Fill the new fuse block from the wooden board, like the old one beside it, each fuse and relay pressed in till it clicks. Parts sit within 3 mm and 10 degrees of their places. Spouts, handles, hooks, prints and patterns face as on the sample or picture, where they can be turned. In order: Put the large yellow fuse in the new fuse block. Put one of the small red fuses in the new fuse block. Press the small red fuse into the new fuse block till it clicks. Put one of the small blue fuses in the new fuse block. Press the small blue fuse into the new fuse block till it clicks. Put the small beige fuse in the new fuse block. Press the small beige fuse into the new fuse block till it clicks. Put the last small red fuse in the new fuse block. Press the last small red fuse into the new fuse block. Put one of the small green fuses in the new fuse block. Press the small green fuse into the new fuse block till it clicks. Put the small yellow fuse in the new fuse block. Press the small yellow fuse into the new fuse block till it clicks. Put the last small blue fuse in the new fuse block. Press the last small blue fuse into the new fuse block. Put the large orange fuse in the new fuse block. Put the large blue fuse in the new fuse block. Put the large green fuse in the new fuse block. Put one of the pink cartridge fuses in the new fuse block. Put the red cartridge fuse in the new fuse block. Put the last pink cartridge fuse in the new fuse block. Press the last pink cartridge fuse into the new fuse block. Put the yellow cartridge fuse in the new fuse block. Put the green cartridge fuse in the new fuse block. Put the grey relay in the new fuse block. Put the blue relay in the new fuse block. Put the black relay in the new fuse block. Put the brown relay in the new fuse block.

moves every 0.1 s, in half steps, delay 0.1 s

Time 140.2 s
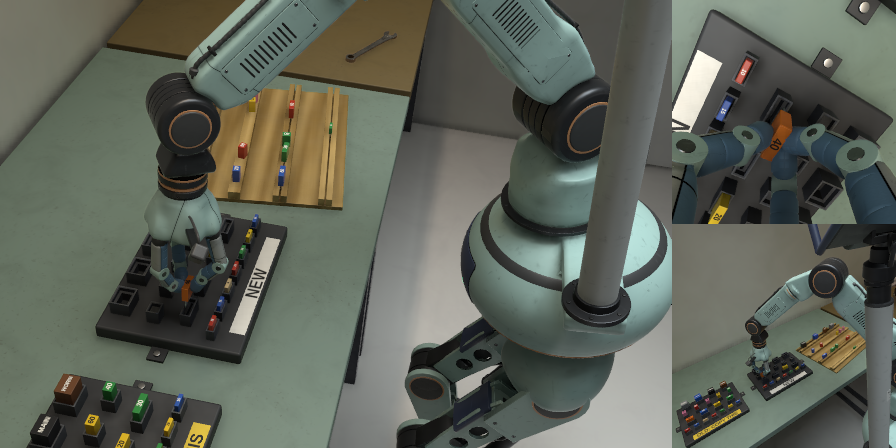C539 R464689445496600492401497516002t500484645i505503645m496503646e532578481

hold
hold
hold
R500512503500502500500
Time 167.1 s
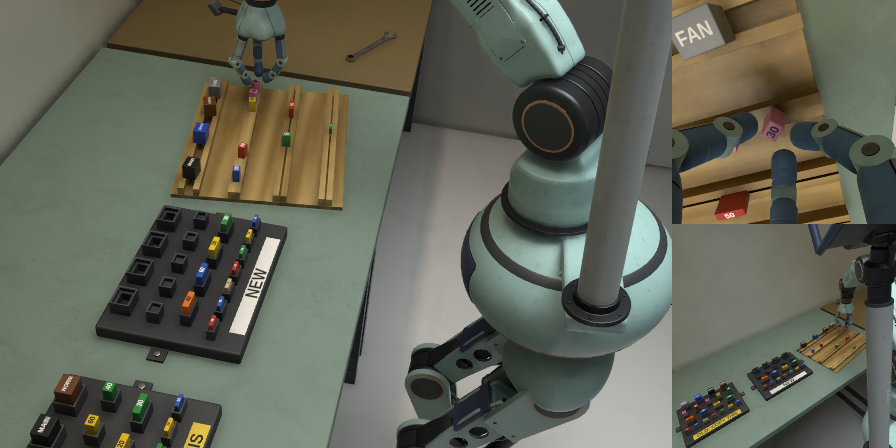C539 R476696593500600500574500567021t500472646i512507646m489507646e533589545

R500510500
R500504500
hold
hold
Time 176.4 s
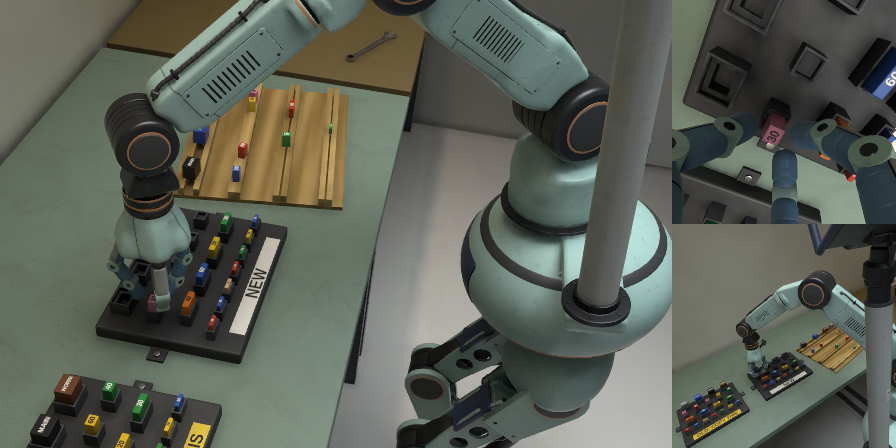C539 R456690443501600496598499480021t500472647i512507647m488507647e526584478

R511464569501556496500
R512482580501572496500
R513494579503578497500
R514498577503580497500
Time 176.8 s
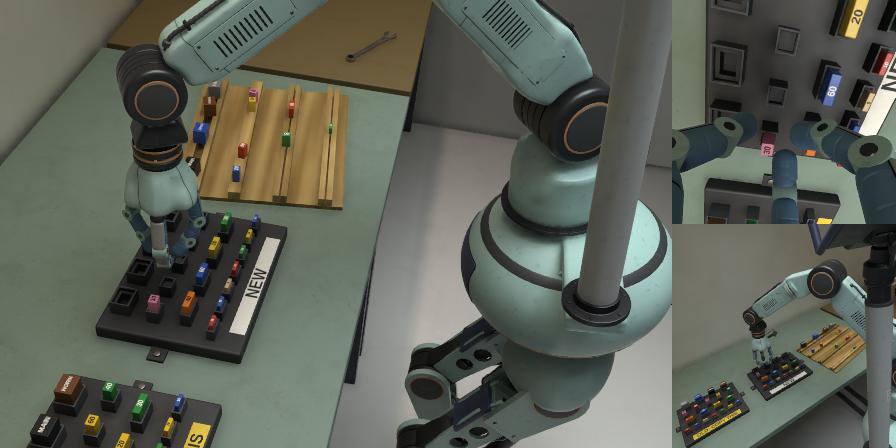C539 R458683458501600496580497440021t500472647i512507647m488507647e530578487

R513500579501580499500
R513500579501582499500
R512500578503580497500
R512500578503580497500
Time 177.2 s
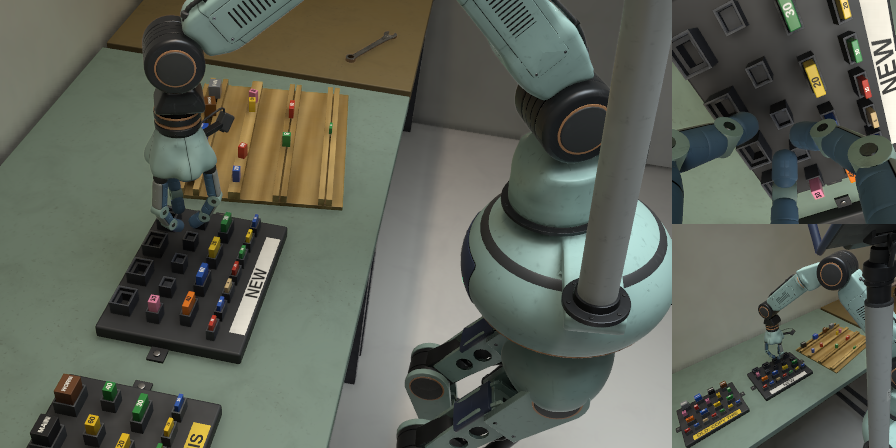C539 R461683475500600497530497405021t500472647i512507647m488507647e534574494

R513500579503582497500
R514500577503580497500
R513500579503580500500
R512500578503580500500
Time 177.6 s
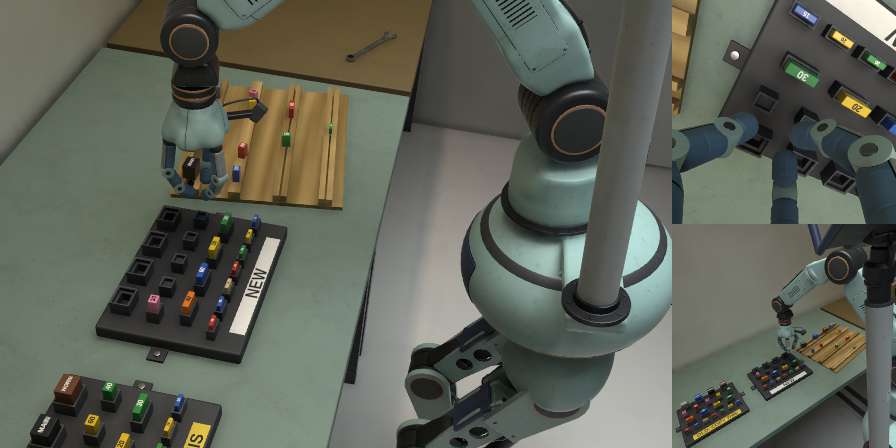C539 R464683490500600497476498403021t500472647i512507647m488507647e536572499

R512500578501582499500
R513500576501580499500
R513500579501580499500
R513500579501580499500
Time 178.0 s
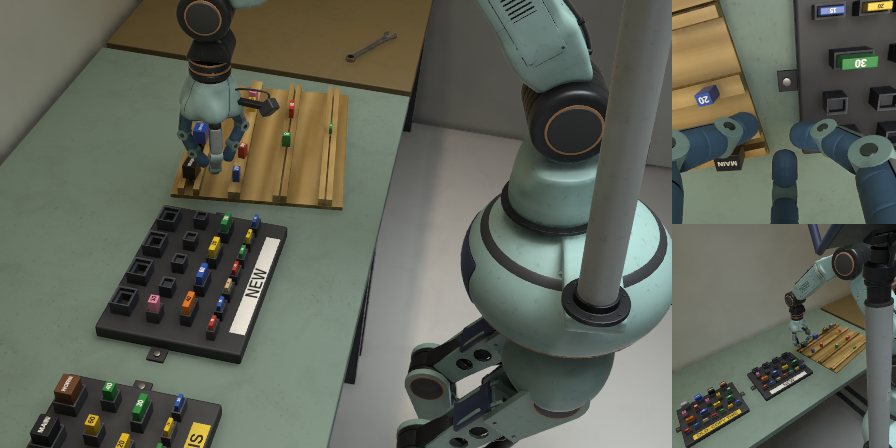C539 R467683510499600498420498440021t500472647i512507647m488507647e538570507

R512500578501582499500
R513500579503582500500
R513504579503580500500
R513516576501570499500
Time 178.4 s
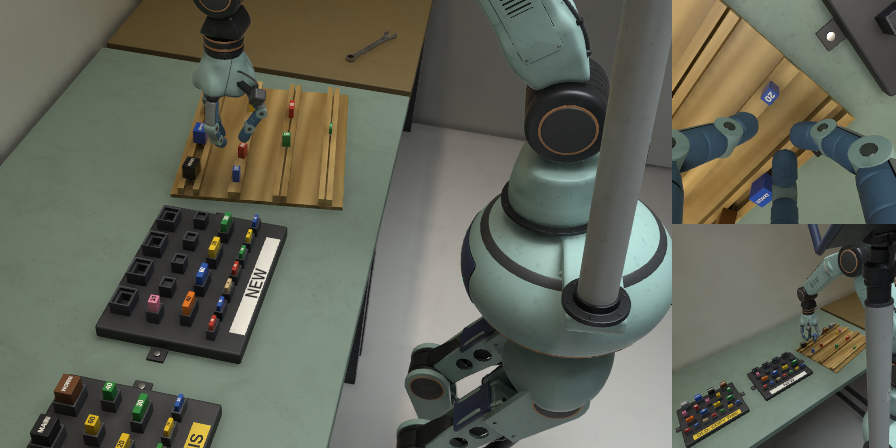C539 R469683525499600499400499491021t500472647i512507647m488507647e539570512

R511530569501558499500
R508544547501536501500
R503548520501514501500
R502534504
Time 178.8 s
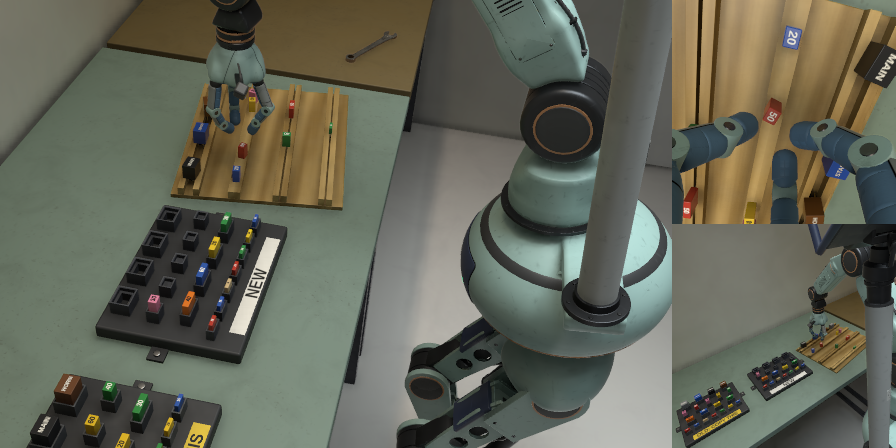C539 R471690540499600500406499534021t500472647i512507647m488507647e536574518

R499516501
R500504500500500500500
R500500500
R500500500
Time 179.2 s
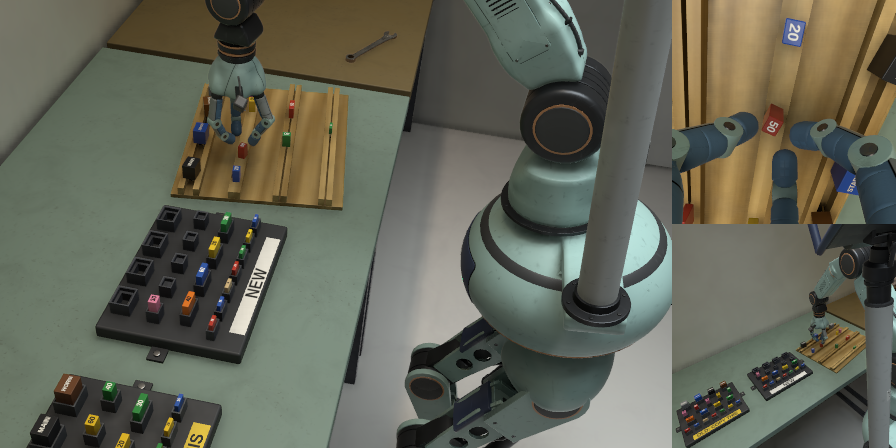C539 R471694540499600500406499535021t500472647i512507647m488507647e535574519

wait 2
R500506500500494500500
R500512500500490500500
R500520500500492500500
R500524500500496500500
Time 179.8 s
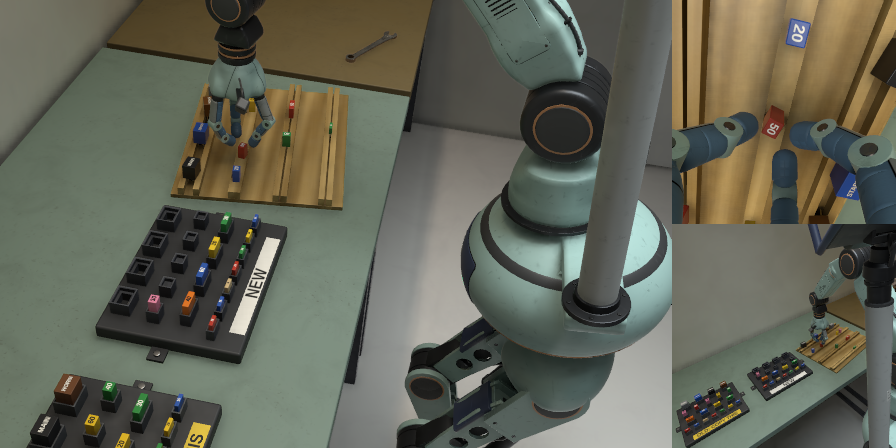C539 R471695540499600500405499530021t500472647i512507647m488507647e534576519

R500518500500498500500
R500510500
hold
hold
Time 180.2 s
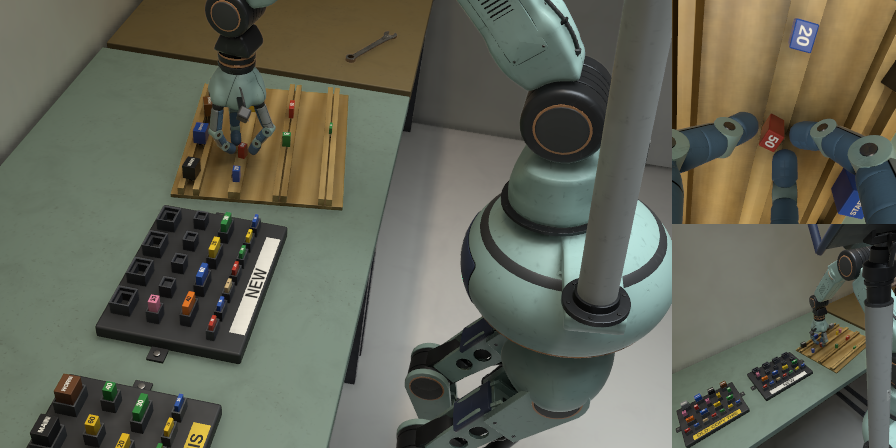C539 R471699540499600500404499529021t500472647i512507647m488507647e532577519

hold
Rt500505500i495498500m504497500
hold
Rt500505500i495497500m505497500
Rt500505500i495497500m505497500
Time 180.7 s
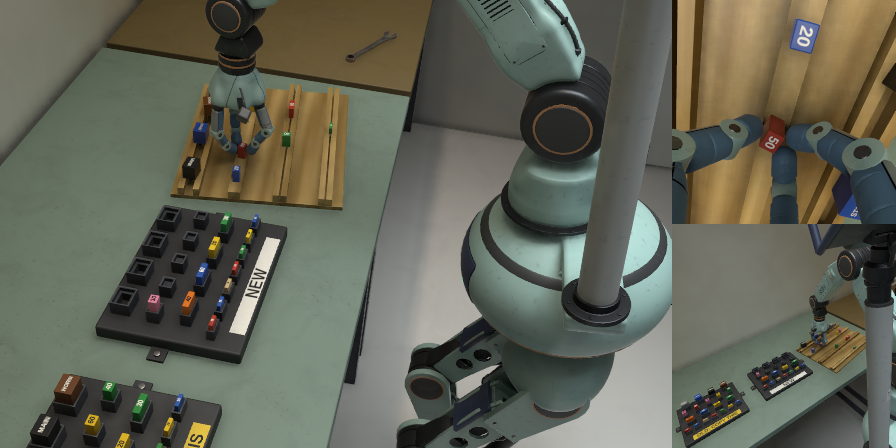C539 R471699540499600500404499529013t500476647i508505647m491505647e532577519

Rt500505500i496497500m505497500
Rt500501500i498499499m502498499
Rt500511495i485491489m515491489
R500498500t500523487i472484475m528484475
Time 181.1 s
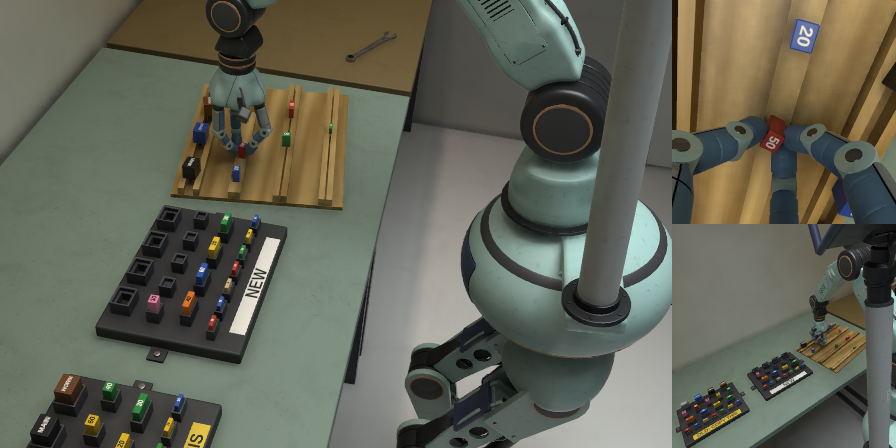C539 R471699540499600500404499529009t500478647i507504648m493504648e532577519

R500496500t500531480i465480463m535480463
R500488497t500529482i466481465m534481465
R497470489t500529482i466481465
R494456475m534481466
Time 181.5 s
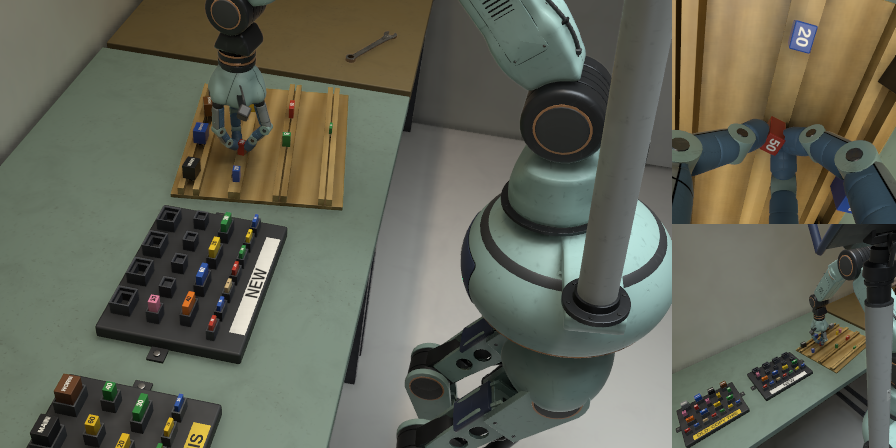C539 R471697540499600500404499529004t500481645i505502646m495502646e533576519

R489458445500498500500
R483466417500496500500
R480482403500494500500t500528483
R478494399500494500500
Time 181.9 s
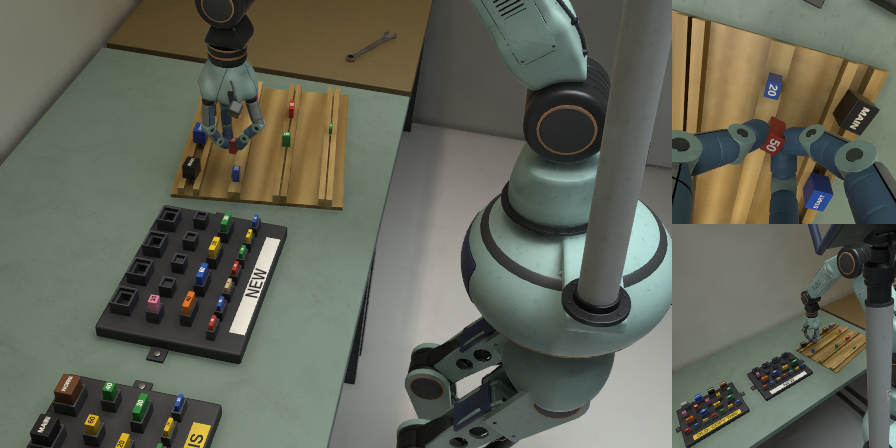C539 R468688523499600500404499526004t500481645i505503646m495503646e536572511

R478500399499496501500
R478500399499496501500
R479500397499496501500
R479500397499494501500
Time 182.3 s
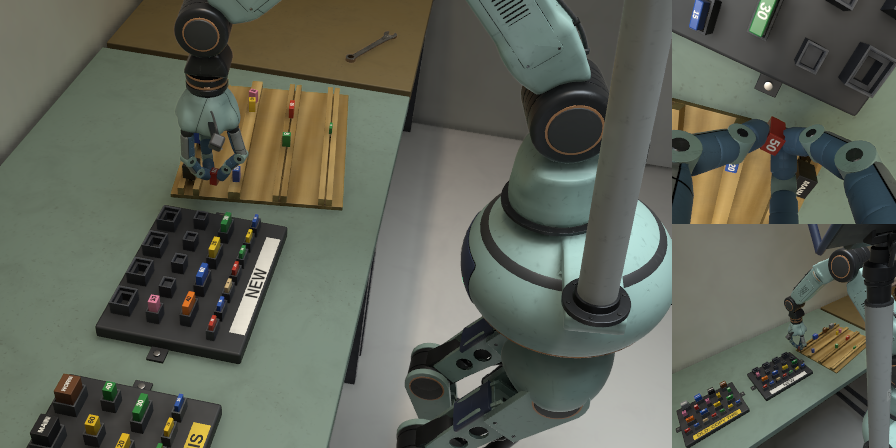C539 R463688500498600500403498523004t500481645i505503646m495503646e534573502

R478500399
R478502399499496501500
R478500399499494501500
R478500399
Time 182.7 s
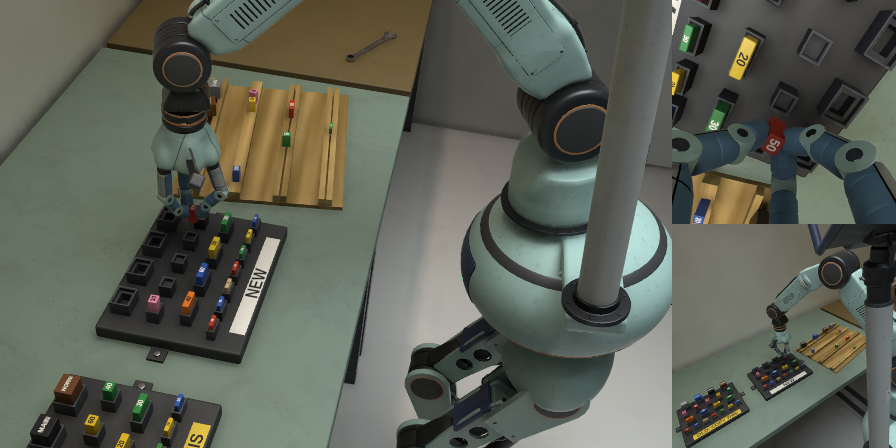C539 R459688477498600500402498519004t500481645i505503646m495503646e530576493

R480502403499496501500
R481508413499496501500
R486514434
R491518458
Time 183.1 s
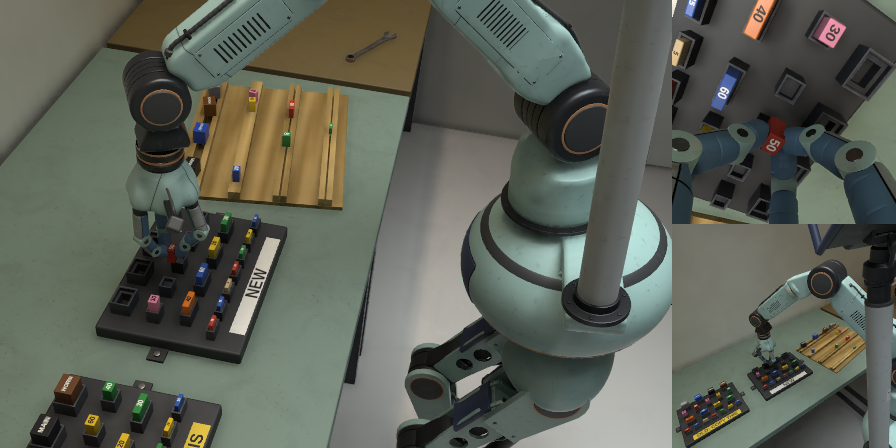C539 R455689460497600500402497517004t500481645i505503646m495503646e527581486

R495516479
R498510493
hold
hold
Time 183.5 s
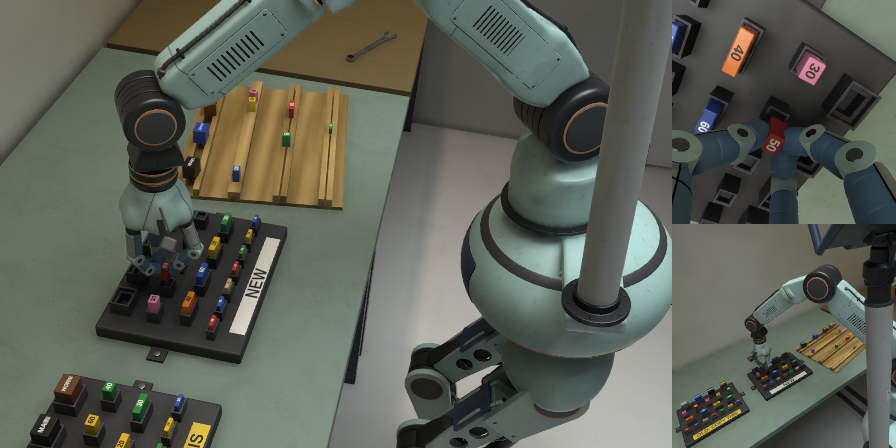C539 R454692456497600500402497517004t500481645i505503646m495503646e525584483

hold
R500506500
R500510500499502499500
R500512500
R500512500
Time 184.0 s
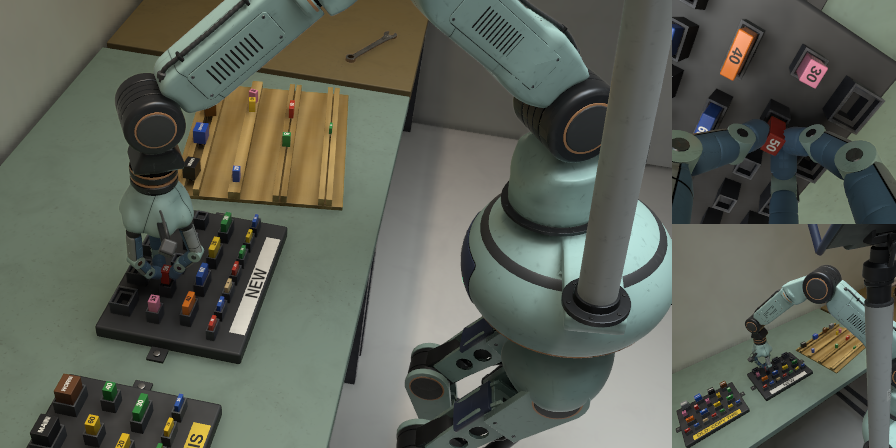C539 R454694455498600499402498518004t500481645i505503646m495503646e525584483

R500514500
R500518500
R500522500501500499500
R500526500i466480466
